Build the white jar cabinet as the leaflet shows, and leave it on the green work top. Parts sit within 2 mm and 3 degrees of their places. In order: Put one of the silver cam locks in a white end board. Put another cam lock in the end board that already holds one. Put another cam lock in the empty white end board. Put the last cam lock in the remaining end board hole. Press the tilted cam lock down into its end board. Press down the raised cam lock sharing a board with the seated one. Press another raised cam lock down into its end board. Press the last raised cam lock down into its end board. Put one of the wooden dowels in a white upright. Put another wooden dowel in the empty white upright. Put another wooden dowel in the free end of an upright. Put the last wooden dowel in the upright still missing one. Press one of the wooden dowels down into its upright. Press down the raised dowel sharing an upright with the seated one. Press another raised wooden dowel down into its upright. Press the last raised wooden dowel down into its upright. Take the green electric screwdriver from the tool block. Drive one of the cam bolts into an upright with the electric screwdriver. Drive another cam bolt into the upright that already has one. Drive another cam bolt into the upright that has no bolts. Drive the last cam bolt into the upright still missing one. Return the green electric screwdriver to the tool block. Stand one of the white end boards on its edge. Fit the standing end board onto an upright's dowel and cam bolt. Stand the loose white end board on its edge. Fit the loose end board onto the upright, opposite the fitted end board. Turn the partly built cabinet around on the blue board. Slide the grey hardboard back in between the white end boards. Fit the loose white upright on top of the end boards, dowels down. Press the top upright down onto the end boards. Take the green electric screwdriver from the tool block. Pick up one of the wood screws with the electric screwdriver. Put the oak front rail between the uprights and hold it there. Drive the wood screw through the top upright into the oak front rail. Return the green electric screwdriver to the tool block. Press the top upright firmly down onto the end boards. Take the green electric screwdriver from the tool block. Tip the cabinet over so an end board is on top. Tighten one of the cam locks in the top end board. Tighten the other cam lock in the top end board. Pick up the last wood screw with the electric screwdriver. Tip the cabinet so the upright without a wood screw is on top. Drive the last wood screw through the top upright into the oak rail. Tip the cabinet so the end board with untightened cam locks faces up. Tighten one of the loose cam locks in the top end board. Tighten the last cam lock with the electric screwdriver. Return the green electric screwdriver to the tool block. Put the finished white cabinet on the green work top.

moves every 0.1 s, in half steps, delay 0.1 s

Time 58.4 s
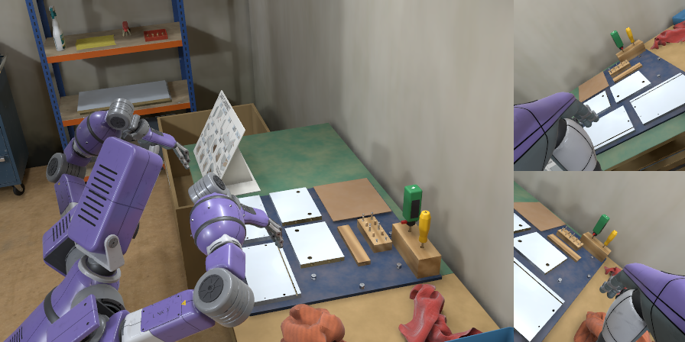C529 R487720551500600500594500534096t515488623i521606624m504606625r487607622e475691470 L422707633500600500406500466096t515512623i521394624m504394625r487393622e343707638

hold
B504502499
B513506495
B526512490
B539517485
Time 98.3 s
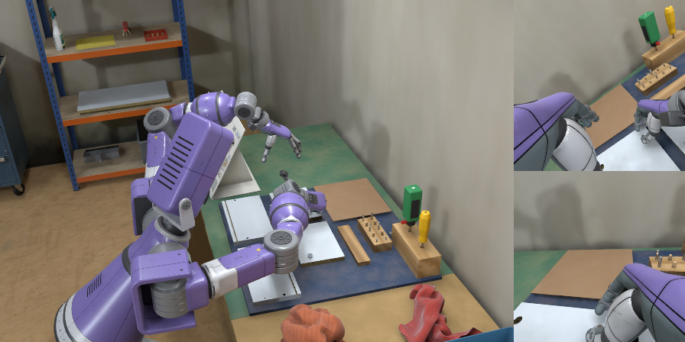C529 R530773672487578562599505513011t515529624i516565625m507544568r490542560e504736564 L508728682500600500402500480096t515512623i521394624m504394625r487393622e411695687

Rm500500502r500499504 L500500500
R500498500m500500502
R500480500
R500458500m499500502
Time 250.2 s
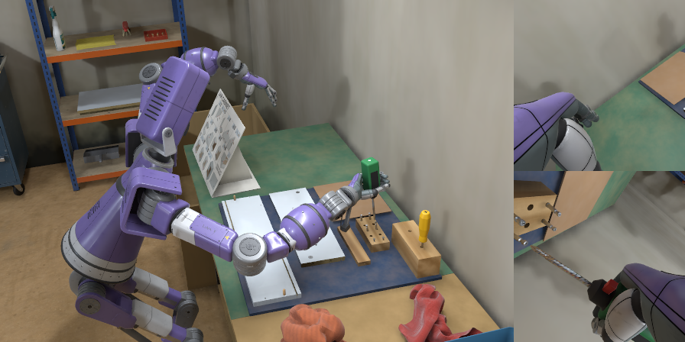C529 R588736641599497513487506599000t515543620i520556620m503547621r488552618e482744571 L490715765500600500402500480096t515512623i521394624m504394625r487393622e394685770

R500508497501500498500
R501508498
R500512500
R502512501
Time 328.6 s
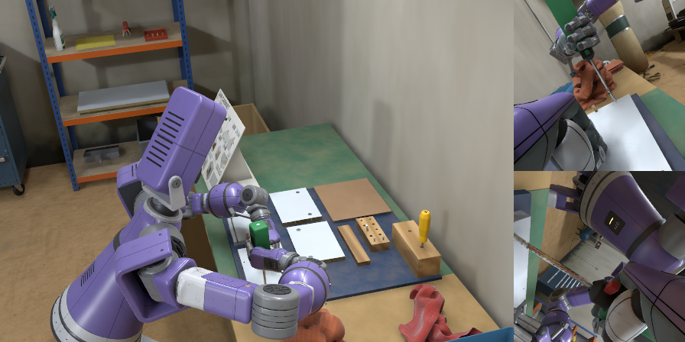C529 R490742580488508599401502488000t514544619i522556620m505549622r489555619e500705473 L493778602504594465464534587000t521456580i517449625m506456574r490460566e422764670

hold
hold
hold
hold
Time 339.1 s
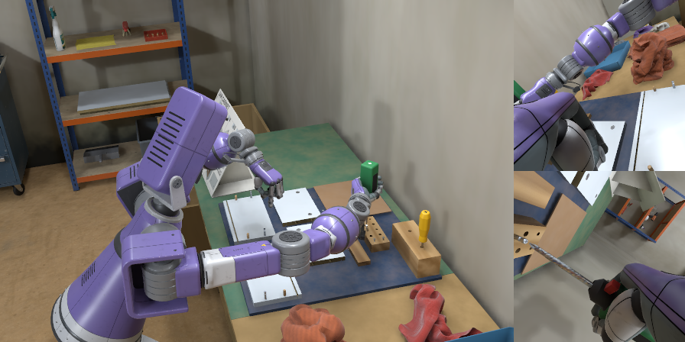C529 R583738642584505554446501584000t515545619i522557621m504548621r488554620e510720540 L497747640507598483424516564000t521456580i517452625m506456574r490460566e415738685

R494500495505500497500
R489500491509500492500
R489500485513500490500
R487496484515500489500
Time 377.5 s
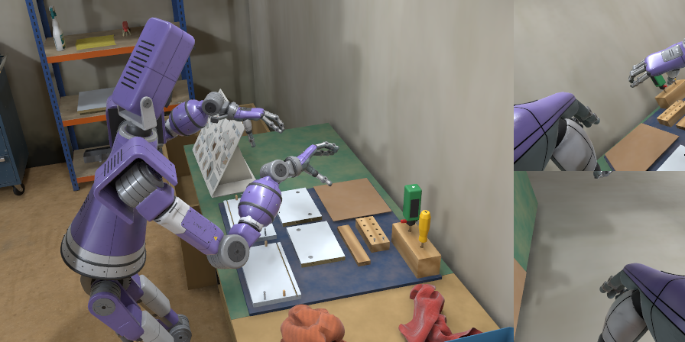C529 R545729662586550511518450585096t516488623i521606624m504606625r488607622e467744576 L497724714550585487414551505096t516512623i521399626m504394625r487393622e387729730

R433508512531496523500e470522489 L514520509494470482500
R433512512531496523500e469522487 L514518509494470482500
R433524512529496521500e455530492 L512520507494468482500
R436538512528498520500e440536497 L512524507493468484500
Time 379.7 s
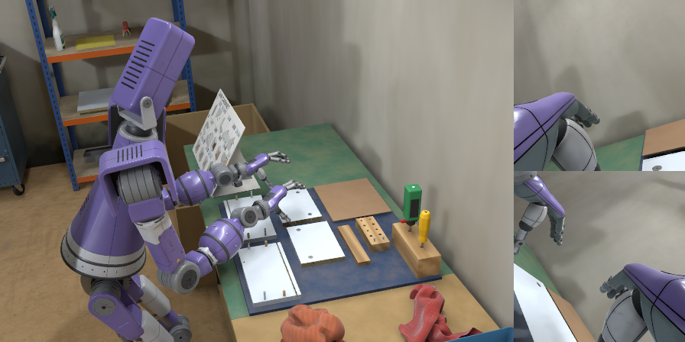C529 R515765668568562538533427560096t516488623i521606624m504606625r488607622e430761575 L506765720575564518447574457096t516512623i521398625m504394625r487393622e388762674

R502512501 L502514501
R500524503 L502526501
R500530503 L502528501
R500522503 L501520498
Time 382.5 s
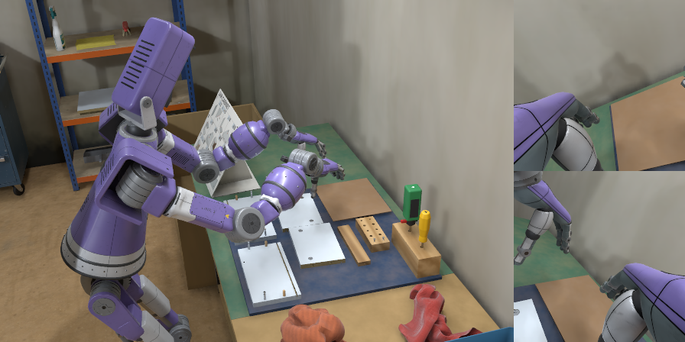C529 R544751672504597524570480568096t515488623i521606624m504606625r488607622e479729586 L535753716511599496411508455096t516512623i521398625m504394625r487393622e440741697

R532512508494500526500e524434543 L531512507495500525500
R525510505495500519500e519440534 L523510506496500520500
R514504501e510462519 L513506503
R506500499500500503500e503486505
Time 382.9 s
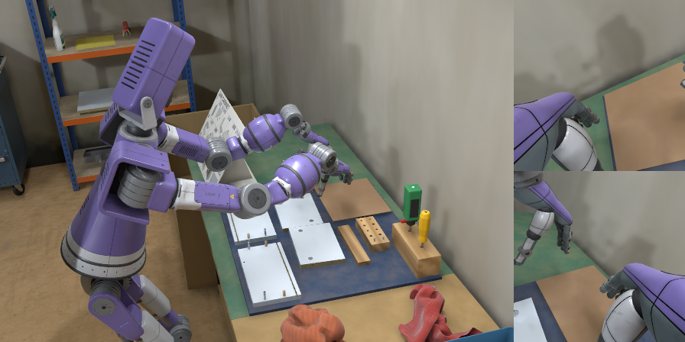C529 R549754673487597520572495569096t515488623i521606624m504606625r488607622e484716596 L541756717493599493411491455096t516512623i521398625m504394625r487393622e452730697

hold
hold
hold
hold
R500502500
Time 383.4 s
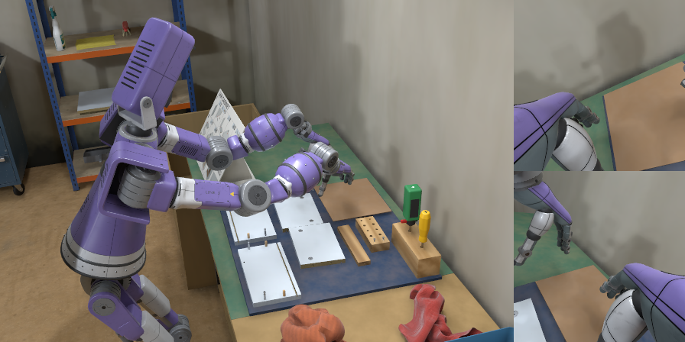C529 R550754673487597520572495569096t515488623i521606624m504606625r488607622e484714596 L541756717493600493411491455096t516512623i521398625m504394625r487393622e453729697

R500502497 L500500500
hold
hold
hold
R498496475499506492500 L494496479504502493500
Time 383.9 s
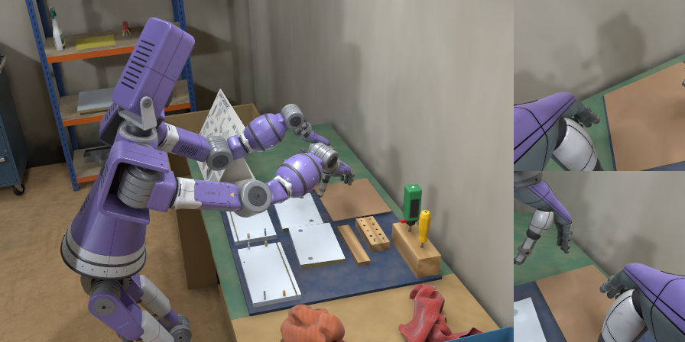C529 R549754673487597520572495569096t515488623i521606624m504606625r488607622e484714596 L541756717494600493411491455096t516512623i521398625m504394625r487393622e453729697

R494490448498512483500 L489490457506506484500
R490488424498516477500 L481488438509508476500
R486486416497518472500 L479488431510508472500
R486498416496518471500 L479500431510508472500
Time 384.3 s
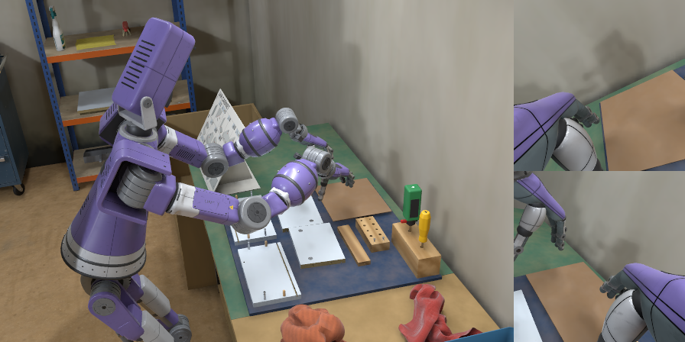C529 R549753666496598520575490565096t515488623i521606624m504606625r488607622e483723583 L540754711501600496410499457096t516512623i521398625m504394625r487393622e447737694

R485512420496518471500 L479510434510508472500
R486530426497518472500 L479526434510508472500e435550485
R484546432497518472500 L479540434512508473500e429544495
R484556438496516473500 L480550437510508475500e430540491
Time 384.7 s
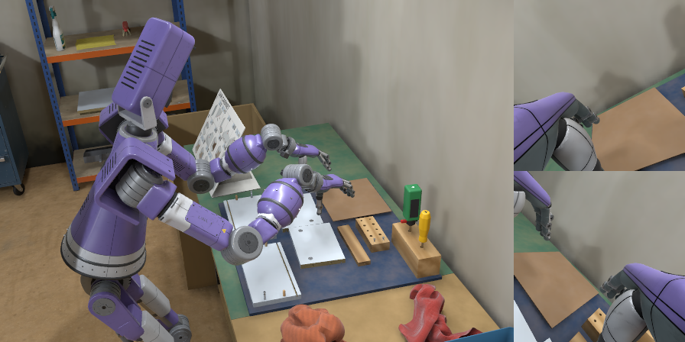C529 R547754646522596516580472553096t515488623i521606624m504606625r488607622e476734565 L536756696524597504410524464096t516512623i521398625m504394625r487393622e435748689

R483562442498516475500 L482556441508508475500
R487556453498512480500 L484550450507508479500
R491542470499508486500 L490536465506506484500e461518488
R497520485499506492500 L496518483e480506502
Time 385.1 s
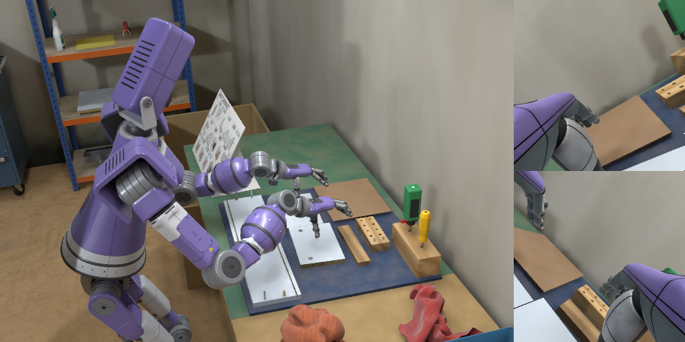C529 R544766634540591511579459545096t515488623i521606624m504606625r488607622e464745556 L532766684541591509414542471096t516512623i521398625m504394625r487393622e421756686

R499512494 L498512496e492500504
R501504498 L500506500
hold
R500506500498500499500 L500506500
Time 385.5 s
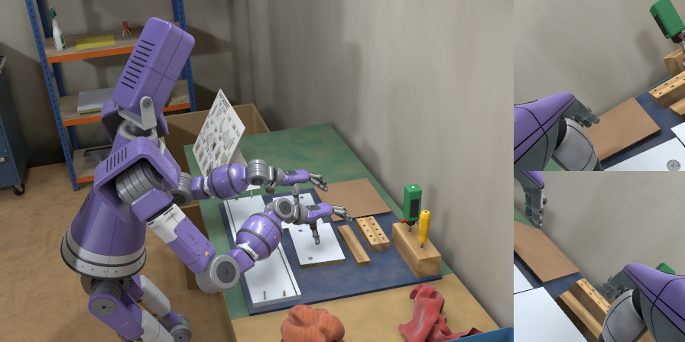C529 R544769632544589510579456543096t515488623i521606624m504606625r488607622e461746555 L532769681544589509415545473096t516512623i521398625m504394625r487393622e419757686

R500506500 L500506500
R500510500 L500510500e497502503
R500514497 L500514497501500498500e498500509
R501516493 L501514496
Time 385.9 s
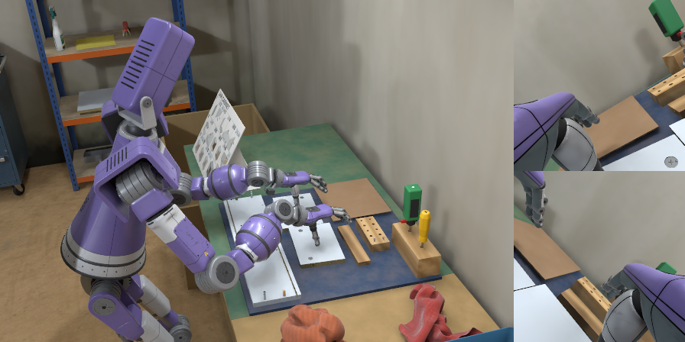C529 R544770632545589509579456543096t515488623i521606624m504606625r488607622e460747555 L532770681544589509415545472096t516512623i521398625m504394625r487393622e418757686

R503514487 L502512494
R508514475 L503512490
R508514465 L504512485
R510514459t497497499 L504512483
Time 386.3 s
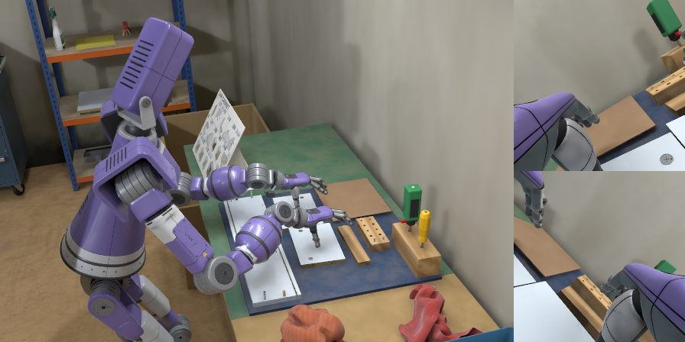C529 R544771630544589510579456543096t518490624i521606624m504606625r488607622e460747554 L532771680545589509415546473096t513511623i521398625m504394625r487393622e418757686

R510514459t496496499 L505512481t505502500
R509514461t495496498 L504512483t507502500e501502493
R510514459t494495498 L504512483t508502500e501500498
R510514459 L504512483t509502500e502500501
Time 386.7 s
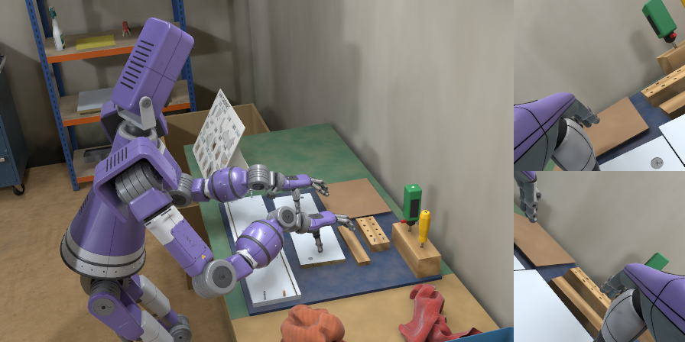C529 R545771624544589509579457543096t518490624i521606624m504606625r488607622e460745548 L533771678544589509415545473096t510511623i521398625m504394625r487393622e420757685

R510512459t495495498 L505512481t510503500e503500500
R509510464t495496498 L506508484
R510504469t495496498 L506502487t510504499
R505492481 L504490493
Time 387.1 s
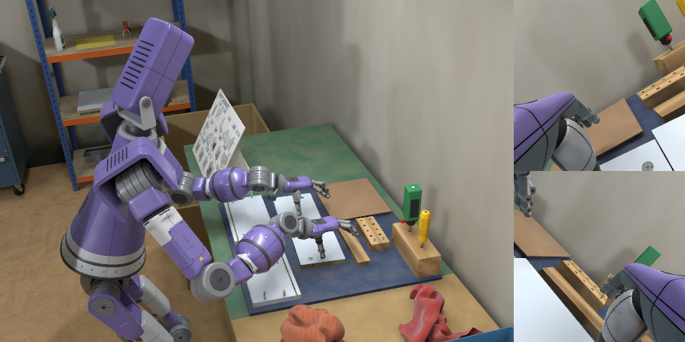C529 R547771616544589509579457543096t515488623i521606624m504606625r488607622e459743543 L533771674544589509415545473096t515512623i521398625m504394625r487393622e421756686

R502474494 L501474498
R500456500t502501501 L499458502t498500500
R499452502t503502501e516480490 L497454503t494498501
R499470502t503503501 L499470502
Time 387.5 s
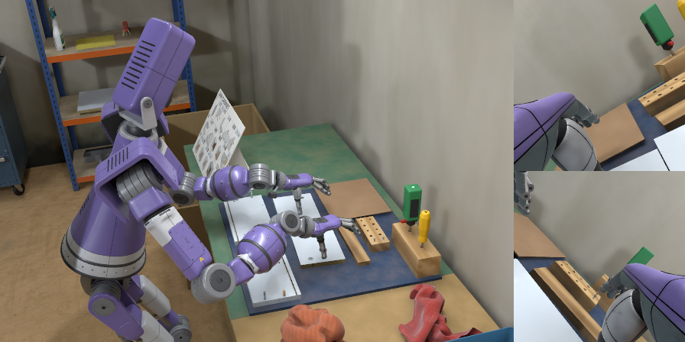C529 R548766614545589509579456543096t512485622i521606624m504606625r488607622e460742540 L534766673545589509415546473096t521514622i521398625m504394625r487393622e422756685

hold
hold
L500500500
hold
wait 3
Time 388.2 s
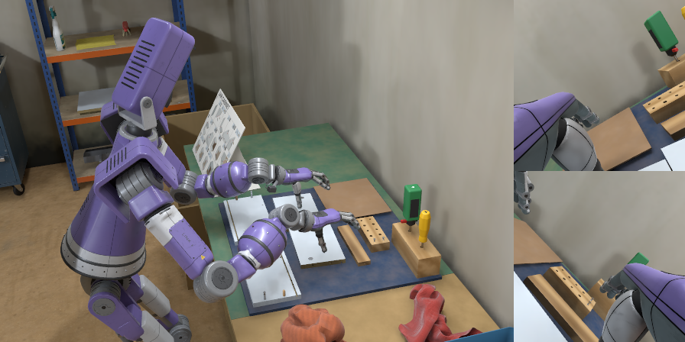C529 R548762614545589509579456543096t515488623i521606624m504606625r488607622e461740539 L533762674545589510415546473096t515512623i521398625m504394625r487393622e423755686

hold
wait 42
R504500527500496503500 L495500522501500498500
R508502556499490507500 L490500546503500497500
R510502586500486510500 L484502567504500495500
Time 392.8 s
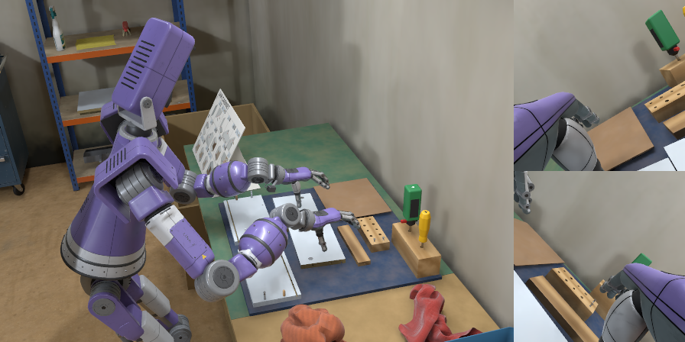C529 R548763617543590510578457545096t515488623i521606624m504606625r488607622e462740541 L533762676545588510416546473096t515512623i521398625m504394625r487393622e423755687

R511502600500482513500 L480502577504502493500
R512502605500480513500 L479502582504502493500e459488559
R512502608500480513500 L479500582505502494500e462482559
R512504611500480513500 L481502580505502494500e461482553
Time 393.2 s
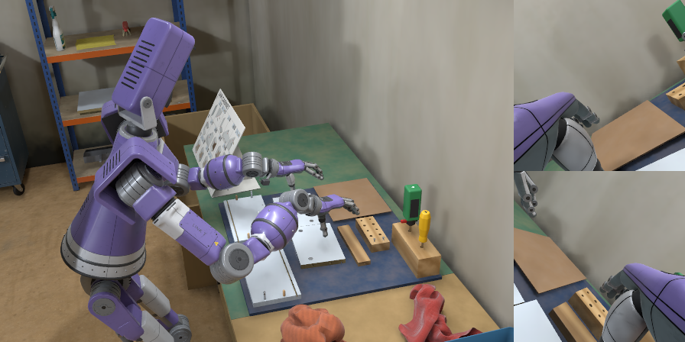C529 R550763635535593514576463554096t515488623i521606624m504606625r488607622e471737554 L530762690549586512417550475096t515512623i521398625m504394625r487393622e415754697

R512502611500480513500 L481502580505500494500e461482548
R513502607500482513500 L482512568504500495500
R512504598500484510500 L487518554502500494500
R506518575499488507500 L492530535
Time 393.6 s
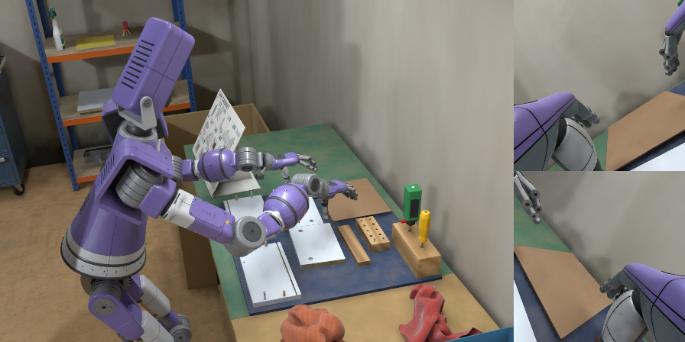C529 R552764661522596518570472565096t515488623i521606624m504606625r488607622e479730574 L525764707553584515420555478096t515512623i521398625m504394625r487393622e408750707

R502530551499492504500 L496534517
R501538530 L499524504
R500536518
R498526509
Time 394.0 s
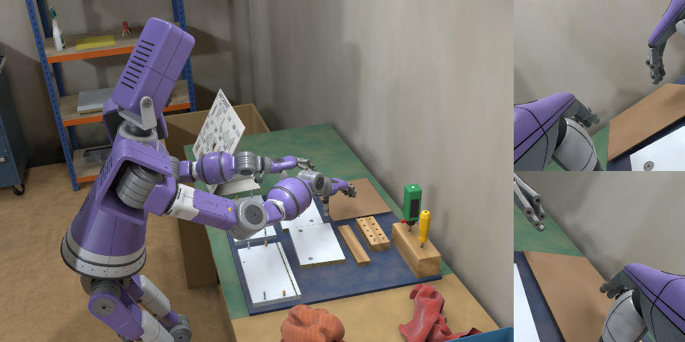C529 R553771671518597518568474569096t515488623i521606624m504606625r488607622e480726587 L525769711554583515420556478096t515512623i521398625m504394625r487393622e405751707

hold
hold
hold
hold
hold
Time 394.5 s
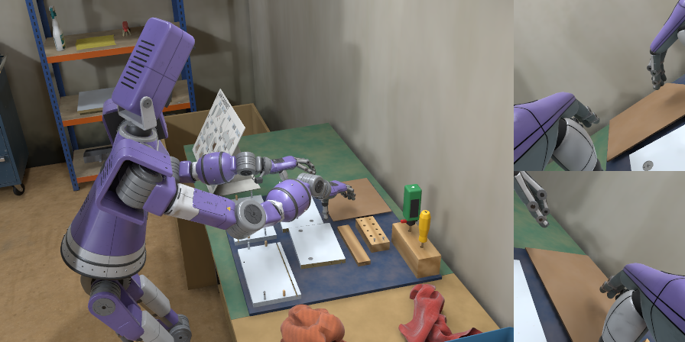C529 R553773672519597518568474569096t515488623i521606624m504606625r488607622e480727589 L525769711554583515420556477096t515512623i521398625m504394625r487393622e405751707

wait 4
R500512497 L501512498
R501524496 L500522497
R502524488 L499522494
R502512481 L499512494
R503506471 L501506493
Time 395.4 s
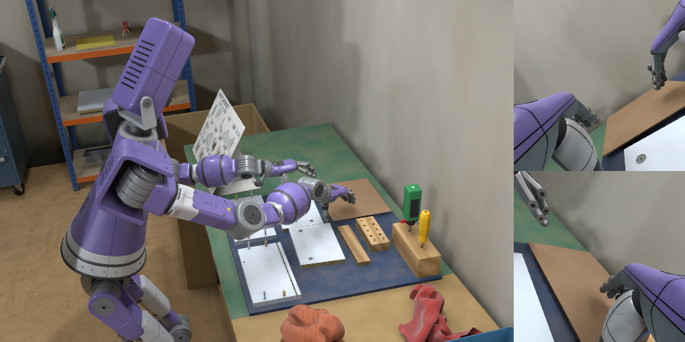C529 R553776671519597518568474569096t515488623i521606624m504606625r488607622e479728589 L525772710554583515420556477096t515512623i521398625m504394625r487393622e405752705

R503502468 L502502491
R501502462t499498500 L503500487
R496500461 L502498481
R496500458 L504498480
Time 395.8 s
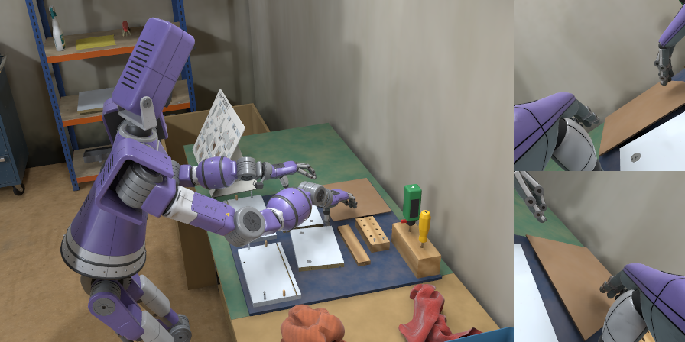C529 R553777664519597518568474569096t516489623i521606624m504606625r488607622e479730583 L525773709554583515420556477096t514512623i521398625m504394625r487393622e405753704

R496500458t499498499 L504500480
R496500458 L504500480
R495498459e501502454 L504500480
R495492465 L501498483t502500500
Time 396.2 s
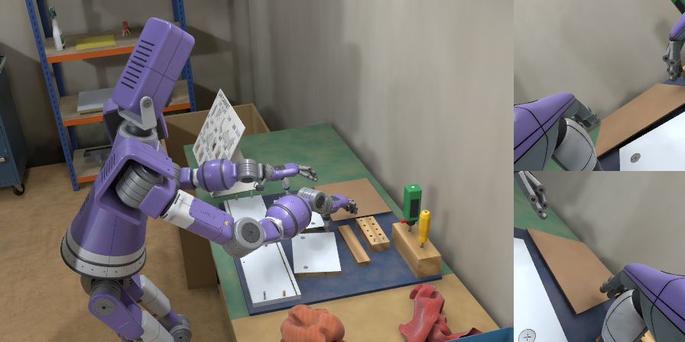C529 R552777655519596518568474569096t515488623i521606624m504606625r488607622e478732574 L526773704554583515420556478096t514512623i521398625m504394625r487393622e406754701

R498482475t499498499 L500494487
R496470492 L500486500t503500500
R497462503 L498482509
R501472506t499500500 L500486510t501500500
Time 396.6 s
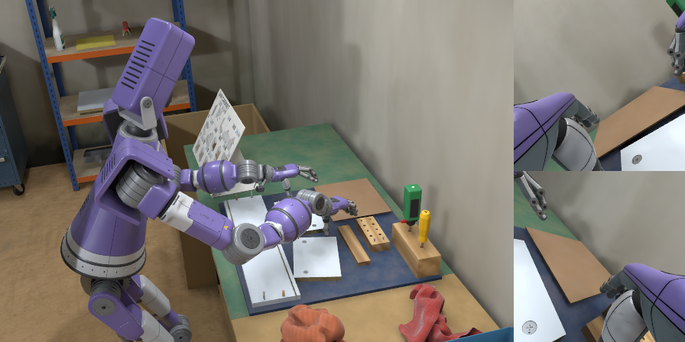C529 R551774650519597518568474569096t515488622i521606624m504606625r488607622e478732568 L526772702554583515420556478096t515512623i521398625m504394625r487393622e406755700

R500490503t500501501 Lt499500500
hold
hold
R490480500504502495500 L493484499500502497500t499500500
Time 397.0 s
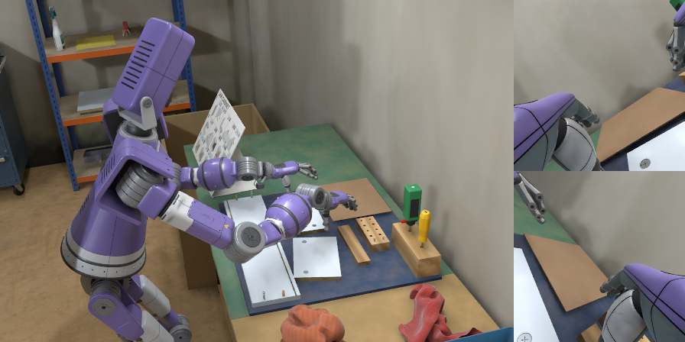C529 R551770651519597518568474569096t515487623i521606624m504606625r488607622e479731567 L526770703554583515420556477096t516512623i521398625m504394625r487393622e406754701

R477464497508504491500 L483470499499504492500
R458472494514506483500 L468474497496506483500
R441490493518508476500 L458488494493510476500
R433502494520510472500 L452500492493510474500
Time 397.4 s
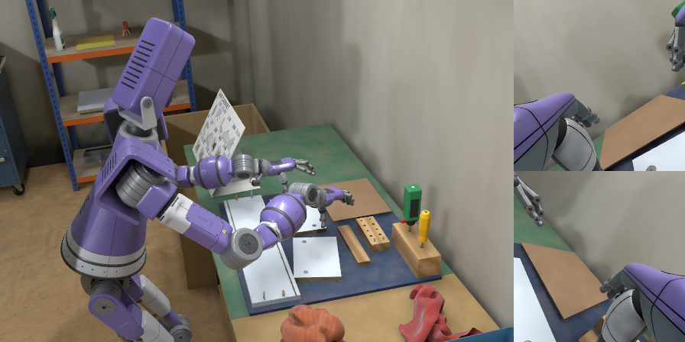C529 R547765651526594523568466565096t515488623i521606624m504606625r488607622e476734563 L523766703559580512423561479096t515512623i521397625m504394625r487393622e402754702

R433502494521510471500 L454502493492510475500
R435504493521510471500 L463504495494508479500
R435504493521510471500 L474502497494506485500
R434506495519510471500 L486502499496502492500
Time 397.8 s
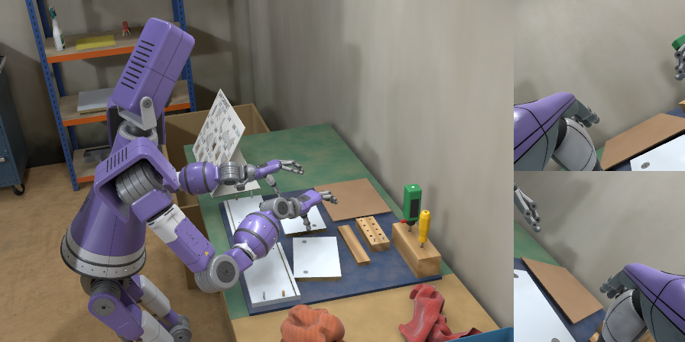C529 R534765649546582533563444554096t515488623i521606624m504606625r488607622e457749557 L514765701573568504433572481096t515512623i521397625m504394625r487393622e388755699

R434506495519510471500
R447504495516508477500
R461506497511506483500
R481504498506504489500
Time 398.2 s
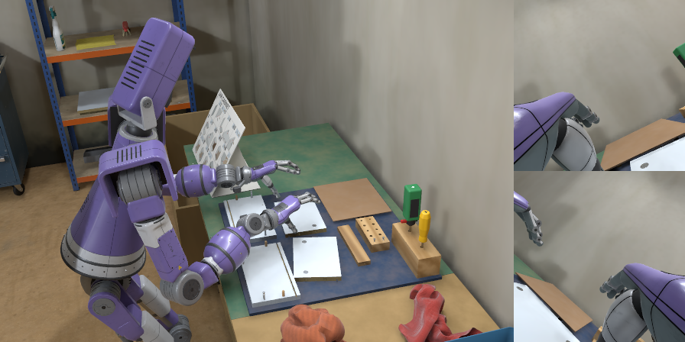C529 R523765648561569539554427542096t515488623i521606624m504606625r488607622e432761562 L512765701575566502436574480096t515512623i521397625m504394625r487393622e386756697

hold
R500502500500500500500
hold
hold
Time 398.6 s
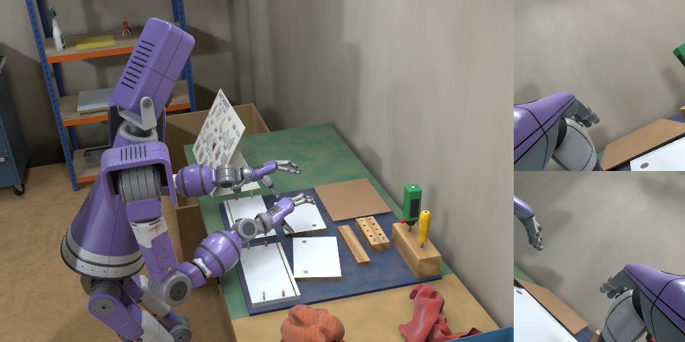C529 R520765648566563541550423538096t515488623i521606624m504606625r488607622e425762565 L512765701575566502436574480096t515512623i521397625m504394625r487393622e386756697

R500512500 L500514500
R502524501 L500526500
R500528503 L501528498
R499520504 L501520496
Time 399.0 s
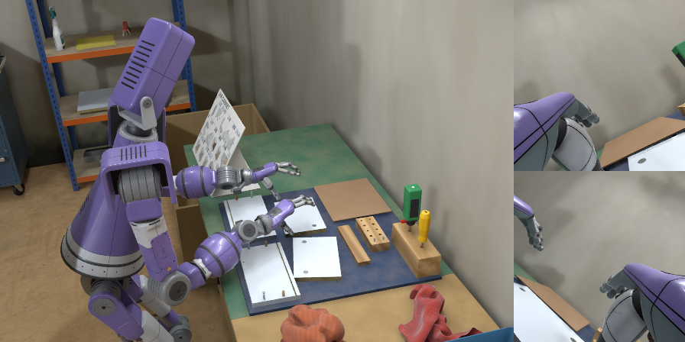C529 R520767648566563540551423539096t515488623i521606624m504606625r488607622e425762565 L512768701575566502436574480096t515512623i521397625m504394625r487393622e386757695

R498512509 L502512491
R499504514 L502504488
R497502516 L503500484
R499500514t502500500 L503498484
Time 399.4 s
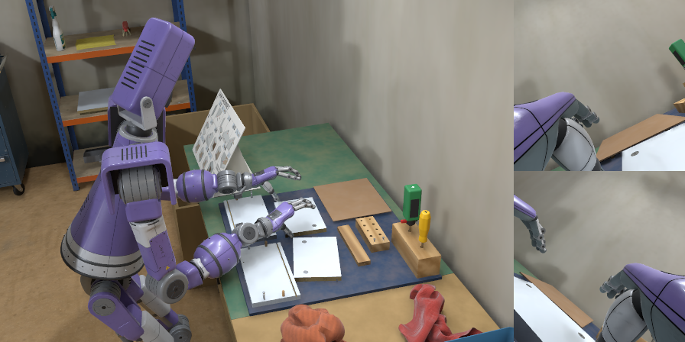C529 R520770650566563541550423538096t513488623i521606624m504606625r488607622e423763569 L513771699575566502436574480096t514512623i521397625m504394625r487393622e387758692

R503488513500500503500 L506488489500500503500t504501500
R508478509501500506500t507501501 L509478495498500506500
R509470508502500507500t508502502 L511470496496500507500t508501501
R506472505502500507500t510504502 L508472496496500507500t510500501e513486534
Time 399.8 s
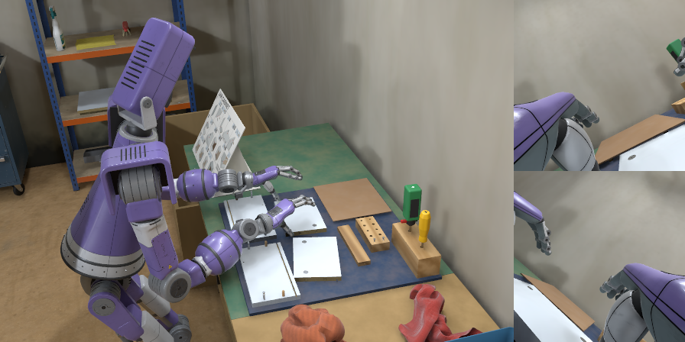C529 R520768652565565540552424540096t509485621i521606624m504606625r488607622e426762568 L514769698574567503434573481096t509513622i521397625m504394625r487393622e388757694

R502482504t510505502 L505482497t511499501e508490522
Rt512506503 Lt513499501
R498496506502500501500t512506503 Lt513499501
R498496506t512507503 Lt513499501
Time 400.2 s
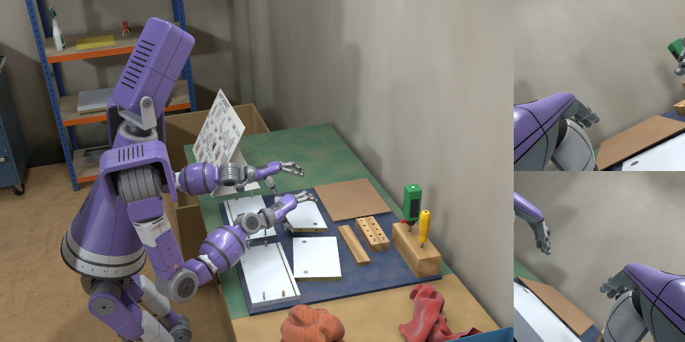C529 R521765651563567539554426540096t511485621i521606624m504606625r488607622e430761566 L515765698571570502432570481096t510513622i521396625m504394625r487393622e389755699

Rt513507503 Lt514498501
Rt513508503 L501498493
R501492506503500503500t514508503 L504494493t515498501
R510476503502500507500t514508503 L515476489495498506500t515498501
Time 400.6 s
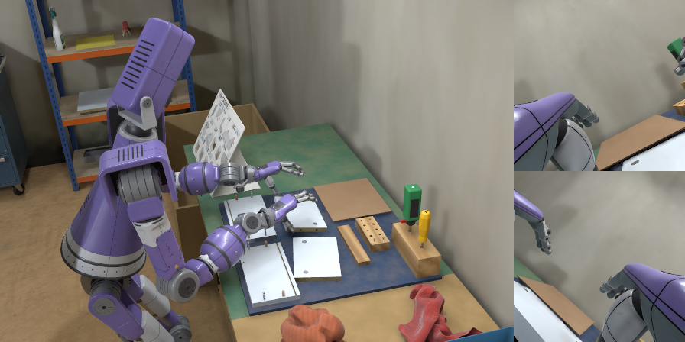C529 R521765651563568539554426541096t512486622i521606624m504606625r488607622e431761566 L515765698571570503431570481096t512513622i521396625m504394625r487393622e389755700

R523458498503500513500t515508503e558484483 L527458483494498511500t516498501
R534448497503500515500e574476483 L538450482494498513500t517498501
R541450497502502517500t515508502e576472490 L544452482493500515500
R550448499502502517500t515508502e578466500 L554450482492500516500
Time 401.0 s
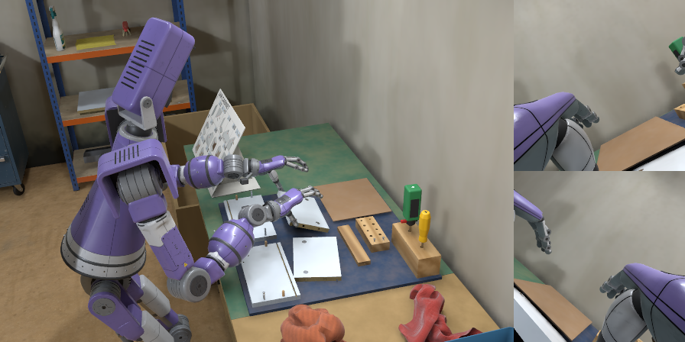C529 R526759650557572539559431542096t513487622i521606624m504606625r488607622e442758561 L519759697566575502427566480096t512512623i521396625m504394625r487393622e396752705

R553454502500500518500t516508502e574464504 L558456483492498516500
R557460500500500518500e570462509 L561462483493498515500
R556470502502502517500e562462513 L560472484493498515500t517498501
R550478505502502520500t516509503e554462516 L554482488493498518500t517498501
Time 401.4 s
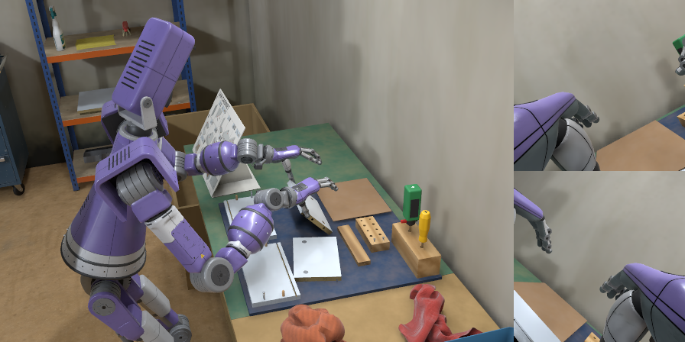C529 R537750648548580536567440544096t514486622i521606624m504606625r488607622e458750560 L530751696557582500420556479096t512512623i521396625m504394625r487393622e413747710

R544488510501502524500e549464522 L549490491492498522500t517498501
R541496513500502528500t517510503 L545500496491498526500t518498501
R541500516500502531500t517510503 L545504496491498529500t517499501
R541502516499502533500 L545504496490496531500
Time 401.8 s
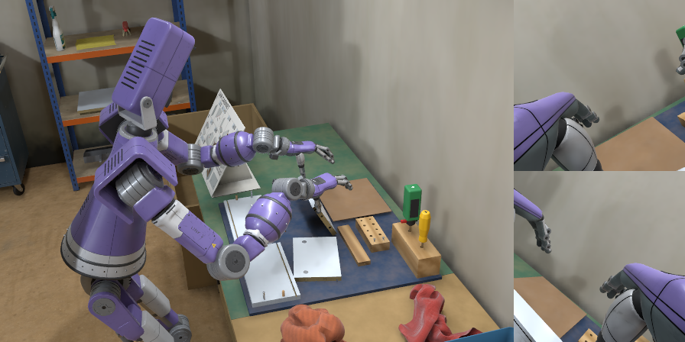C529 R547749648535587534575452545096t514487623i521606624m504606625r488607622e469741563 L540749696543590498412542478096t513512623i521396625m504394625r487393622e428740710

R540504517499502533500t517510502 L544508494490496531500
R537508518497504532500 L544512494492496532500
R539512519496504533500t516509502 L544514494492496532500t519499501
R539514519496504533500 L544518497492496532500
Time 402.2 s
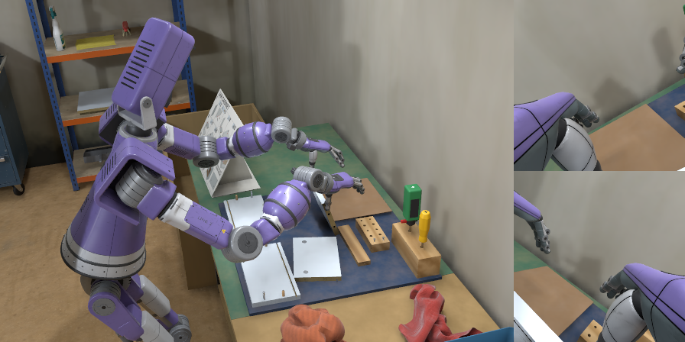C529 R555750649517593532583469546096t515488623i521606624m504606625r488607622e479732570 L547751697525597494406523476096t513512623i521396625m504394625r487393622e443732707

R537516518497504532500 L542518496491496529500t520498501
R531516515498504527500 L536516494494496526500t520497501
R524512515501504521500 L528514492496496520500t520497501
R513508513501504511500 L516508490497496510500
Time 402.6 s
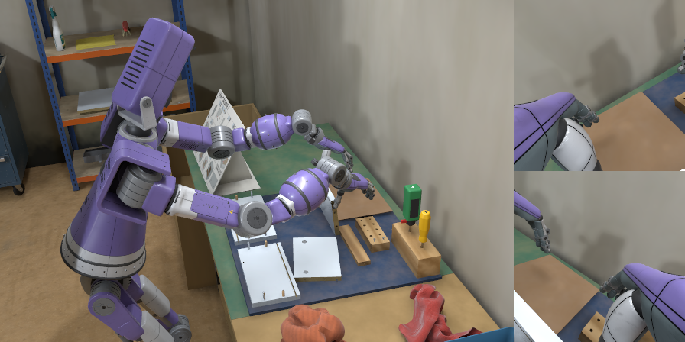C529 R563753650493596527588493547096t516487623i521606624m504606625r488607622e486719581 L555754698500599490403498476096t513513623i521396625m504394625r487393622e458719700

L509504489
Rt515510502 L505502488t520497501
Rt515511502
L503502490
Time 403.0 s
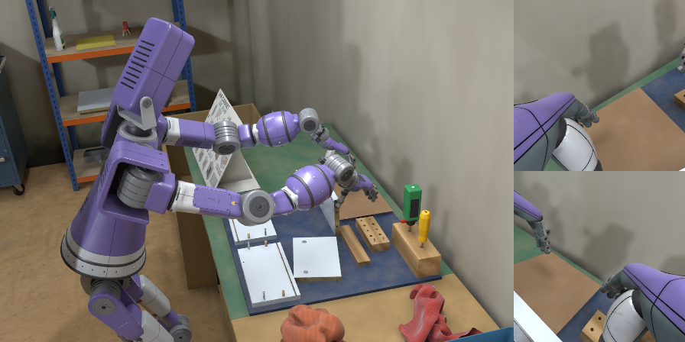C529 R564754651488596527588498547096t516487623i521606624m504606625r488607622e487715585 L556755699495599489403492477096t513513623i521396625m504394625r487393622e461715697

R500502503t515510502 L501502498t521497501
R501502493t515509502 L501502506
R503502487t514507501 L500502513t519497500
R503498484503504500500t503510502i500497501m500496500r500497500 L499494514t516498499
